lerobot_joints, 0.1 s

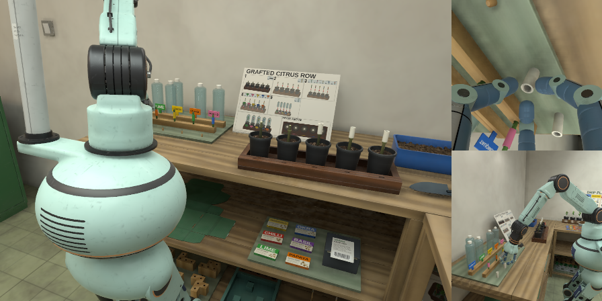R joints -36 48 90 -38 24 -52, 521 337 60, 35 1 -94, -49 85 -17, 23, tips 0 -19 146, 16 10 146, -17 10 146. Torso joints 306. Base. Camera -594 -481 474, 86 33 -39, 36 -93 2
{"j1.pos": -36.5, "j2.pos": 48.4, "j3.pos": 90.4, "j4.pos": -37.9, "j5.pos": 24.0, "j6.pos": -52.5, "grip.pos": 16, "thumb_x.pos": 0.0, "thumb_y.pos": -19.3, "thumb_z.pos": 145.9, "index_x.pos": 16.5, "index_y.pos": 9.7, "index_z.pos": 145.7, "middle_x.pos": -17.0, "middle_y.pos": 9.7, "middle_z.pos": 145.6, "t1.pos": 305.8, "forward.pos": 0.0, "left.pos": 0.0, "turn_left.pos": 0.0}

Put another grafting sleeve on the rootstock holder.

{"j1.pos": -36.2, "j2.pos": 49.9, "j3.pos": 89.7, "j4.pos": -39.2, "j5.pos": 23.1, "j6.pos": -51.3, "grip.pos": 15, "thumb_x.pos": 0.0, "thumb_y.pos": -20.3, "thumb_z.pos": 146.9, "index_x.pos": 17.5, "index_y.pos": 10.7, "index_z.pos": 146.7, "middle_x.pos": -18.0, "middle_y.pos": 10.7, "middle_z.pos": 146.5, "t1.pos": 305.8, "forward.pos": 0.0, "left.pos": -0.1, "turn_left.pos": 0.0}
